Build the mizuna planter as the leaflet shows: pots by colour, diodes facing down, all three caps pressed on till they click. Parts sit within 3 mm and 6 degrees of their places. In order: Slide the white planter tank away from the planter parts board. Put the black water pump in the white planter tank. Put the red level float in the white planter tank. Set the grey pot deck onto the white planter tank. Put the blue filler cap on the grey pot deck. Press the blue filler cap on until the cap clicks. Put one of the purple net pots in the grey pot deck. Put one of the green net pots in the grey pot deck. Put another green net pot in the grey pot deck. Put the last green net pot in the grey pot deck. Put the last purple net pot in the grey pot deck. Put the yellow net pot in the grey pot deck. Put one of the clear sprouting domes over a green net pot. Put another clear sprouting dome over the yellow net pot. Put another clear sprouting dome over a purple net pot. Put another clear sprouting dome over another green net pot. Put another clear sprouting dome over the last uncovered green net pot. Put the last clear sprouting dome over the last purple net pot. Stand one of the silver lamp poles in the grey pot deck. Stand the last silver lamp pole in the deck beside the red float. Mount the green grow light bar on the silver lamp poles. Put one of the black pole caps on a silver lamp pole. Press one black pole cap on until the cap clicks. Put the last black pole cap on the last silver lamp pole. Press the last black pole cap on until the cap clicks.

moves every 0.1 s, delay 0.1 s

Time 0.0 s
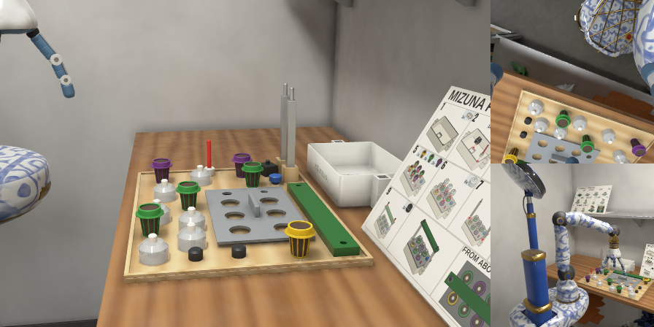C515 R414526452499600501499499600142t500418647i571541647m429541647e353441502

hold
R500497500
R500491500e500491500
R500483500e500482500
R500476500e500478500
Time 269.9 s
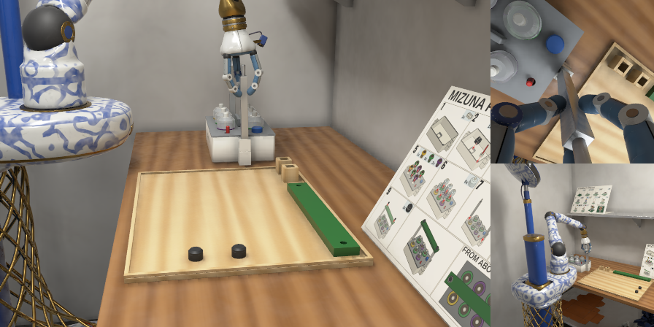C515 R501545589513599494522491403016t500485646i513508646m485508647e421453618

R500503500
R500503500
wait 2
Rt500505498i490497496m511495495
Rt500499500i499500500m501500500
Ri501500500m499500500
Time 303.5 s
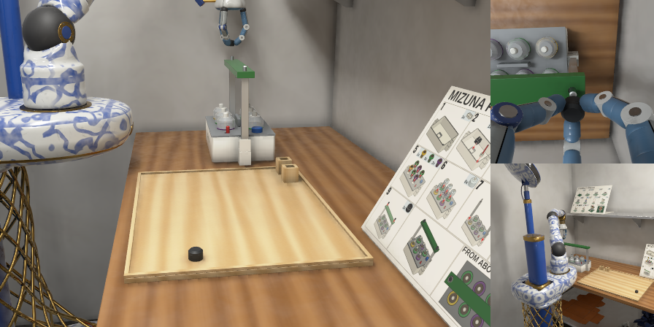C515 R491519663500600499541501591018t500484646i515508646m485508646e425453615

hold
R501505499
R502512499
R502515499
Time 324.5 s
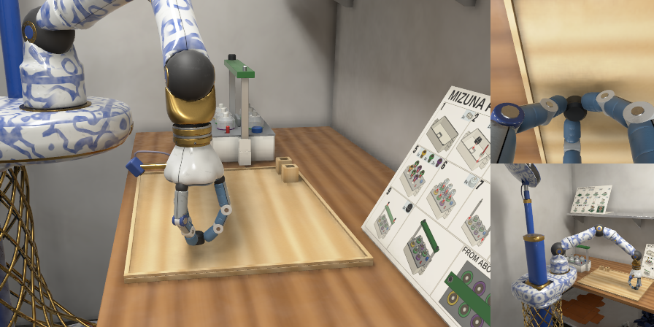C515 R482582450502600499542500591018t500485646i517509646m485509646e456476515

R506469542e501467536
R506469545e500468539
R506470547
R506471547i486494493
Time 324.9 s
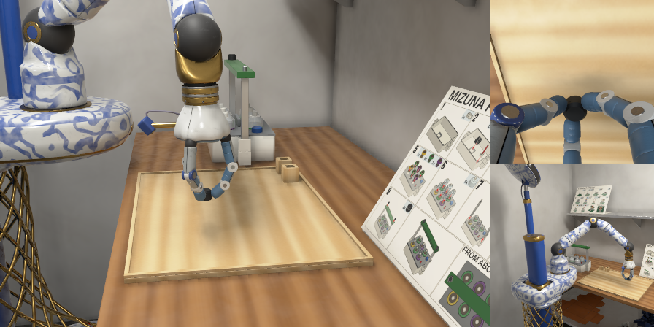C515 R485568469502600498542501591018t500485646i517509646m485509646e456461529

R507472548
R507473548
R507474548e488479536
R507474548e486482535
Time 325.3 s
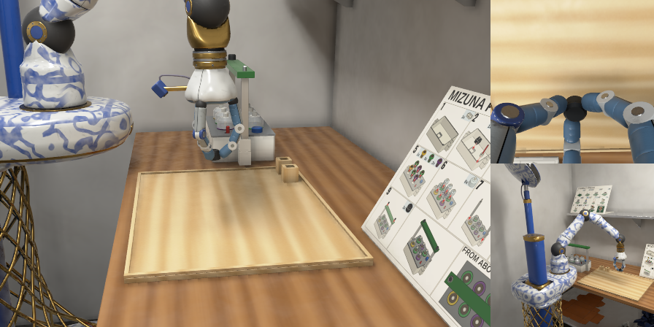C515 R488556489502600498542501591018t500485646i517510646m485508646e451449545

R507474549501500502500
R507475549
R507475549501500501500
R507475550
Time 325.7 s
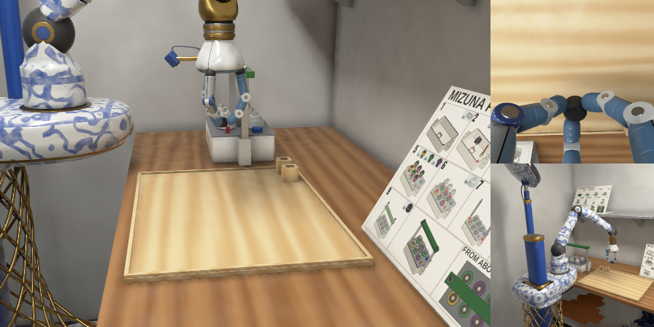C515 R490545510501600498542501591018t500485646i517510646m485508646e443440559

R507476550e479487524
R507476549e480490522
R507477549e480491518
R507477550e481492515
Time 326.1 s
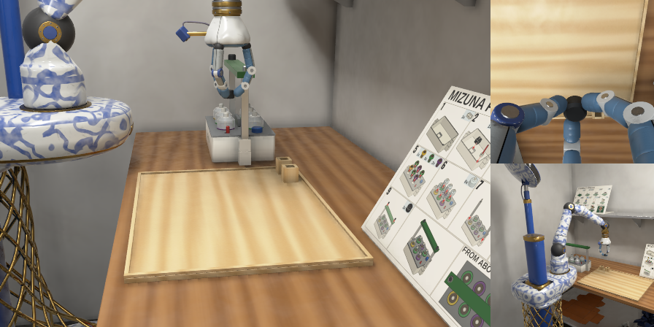C515 R493535531501600498542501591018t500485646i517510646m485508646e433434570

R507478550e483493513
R507479550e485495512
R508479550e488497512
R507480551501500501500e491499511
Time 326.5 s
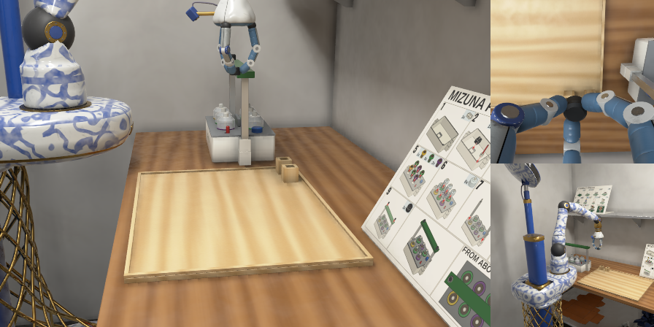C515 R496525552500600498542501591018t500485646i517510646m485508646e425431576

R507481551e493500512
R507482551e496502513
R507485550e498503514
R506490543e501504513
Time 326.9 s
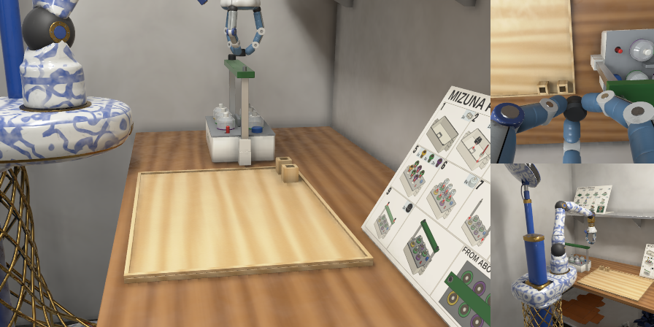C515 R499517574500600498542502591018t500485646i517510646m485508646e422431581

R505495534e502505512
R504502523
R502506514
R501505507
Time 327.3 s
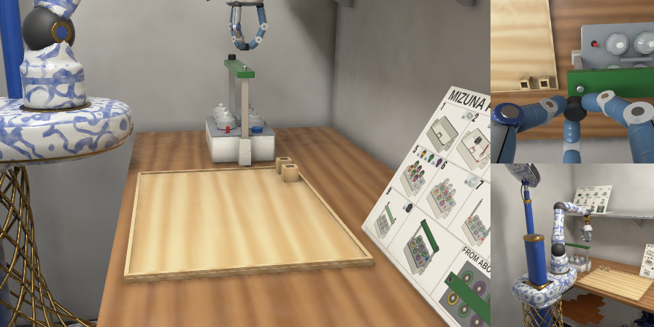C515 R501516587499600498542502591018t500485646i517510646m485508646e422433587

R500502502501500500500
hold
hold
R500507499
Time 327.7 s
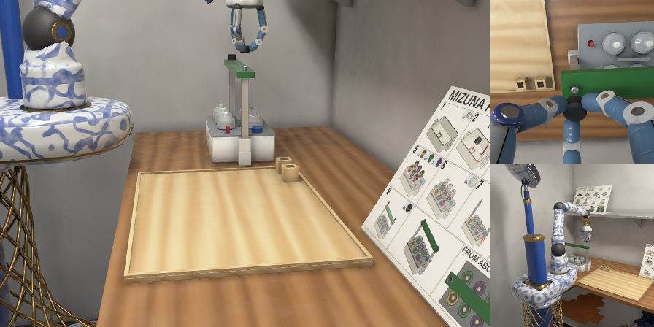C515 R501517589499600499542501591018t500485646i517510646m485508646e423434587

R500514500
R500517500
R500517500501500499500
R500515500
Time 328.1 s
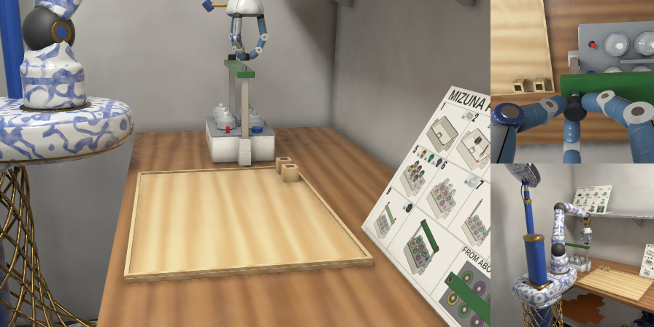C515 R501523588499600499542501591018t500485646i517510646m485508646e424434588

R500512500
R500509500
R500506500i486495493m514494493
R500503499
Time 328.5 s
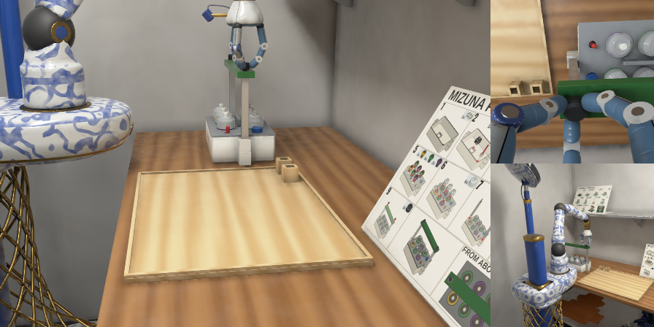C515 R501528589500600500542500591018t500485646i517510646m485508646e425435589

hold
R500501500
hold
Rt500506497i489495495m510495495
R500499500t500502499i496498498m504498498
Rt500499500i501500500m499500500
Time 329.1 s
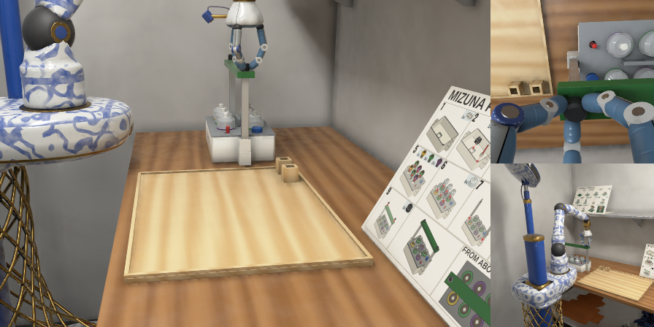C515 R501528588500600500542500591019t500486646i517510646m485509646e425435589

R500499500t500499500i501501500m499501500
R500498500t500498500i501501500m499501500
R500497500t500498500i502501500m498501500
R500496500t500492500i505503500m495503500
